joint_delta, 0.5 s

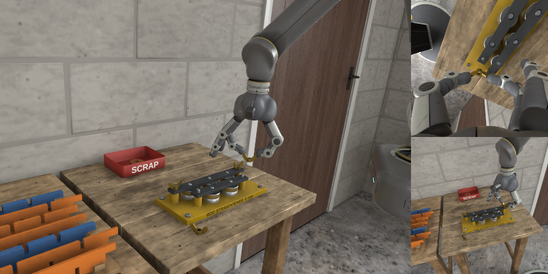R joints 7 13 7 126 -15 48 -13, 472 1 116, 0 0 -100, 100 5 0, 31, tips 0 -29 158, 30 96 176, 0 26 161, -30 95 177. Torso joints 707. Base. Camera 271 875 436, 34 -89 -30, -92 -38 7

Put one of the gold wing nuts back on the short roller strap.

R527530557488473486195485t500508496i500500500m500488495r500500500
